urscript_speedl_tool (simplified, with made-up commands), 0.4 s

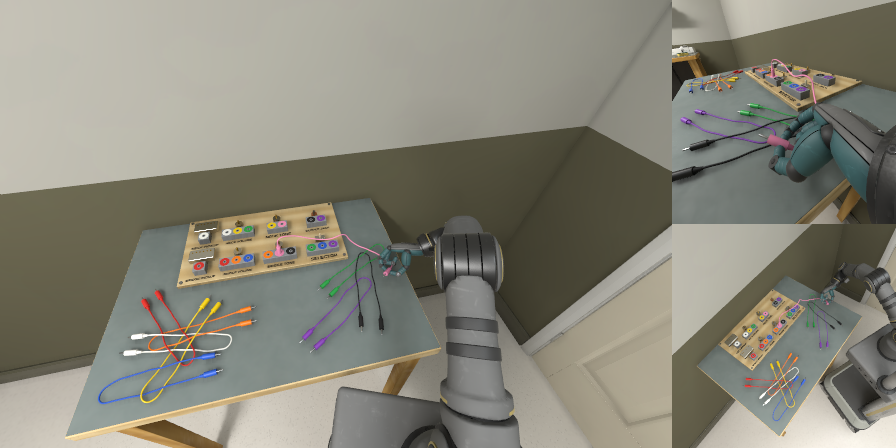R 136 625 428, -48 64 -59, -78 0 63, 2, tips 14 28 90, 15 47 92, 5 38 52. Base. Camera 655, 0 71 70, 100 0 0

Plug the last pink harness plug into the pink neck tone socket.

speedl(in_tool([-0.046, 0.000, 0.039, 0.00, 0.00, 0.00]), a=5)
rq_move(255)
set_thumb([0.000, 0.000, 0.000])
set_index([0.000, 0.000, 0.000])
set_middle([0.000, 0.000, 0.000])
set_base([0.000, 0.000, 0.000])
